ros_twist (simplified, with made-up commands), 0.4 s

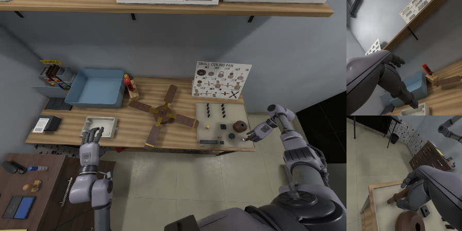R 223 -623 109, 0 0 -100, -42 91 0, 34, tips 15 22 125, 23 71 125, 5 72 125, -13 71 122, -33 72 110. L 448 280 328, 70 -12 -71, -70 12 -71, 96, tips 15 12 123, 26 -105 124, 5 -106 125, -16 -106 122, -40 -102 103. Base. Head -18 66. Camera 216 -18 915, 39 -13 -91, -31 -95 0

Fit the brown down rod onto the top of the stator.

right_twist: {linear: {x: 0.000, y: 0.000, z: 0.000}, angular: {x: 0.00, y: 0.00, z: 0.00}}
right_gripper: {position: 0.023}
right_thumb: {thumb_x: -0.001, thumb_y: 0.017, thumb_z: 0.001}
right_index: {index_x: 0.000, index_y: -0.010, index_z: 0.000}
right_middle: {middle_x: 0.000, middle_y: -0.013, middle_z: 0.000}
right_ring: {ring_x: 0.001, ring_y: -0.012, ring_z: 0.000}
right_little: {little_x: 0.003, little_y: -0.012, little_z: 0.000}
left_twist: {linear: {x: 0.000, y: 0.000, z: 0.000}, angular: {x: 0.00, y: 0.00, z: 0.00}}
left_gripper: {position: 0.096}
left_thumb: {thumb_x: 0.000, thumb_y: 0.000, thumb_z: 0.000}
left_index: {index_x: 0.000, index_y: 0.000, index_z: 0.000}
left_middle: {middle_x: 0.000, middle_y: 0.000, middle_z: 0.000}
left_ring: {ring_x: 0.000, ring_y: 0.000, ring_z: 0.000}
left_little: {little_x: 0.000, little_y: 0.000, little_z: 0.000}
cmd_vel: {linear: {x: 0.000, y: 0.000}, angular: {z: 0.000}}
head: {pan: 0.00, tilt: 0.00}
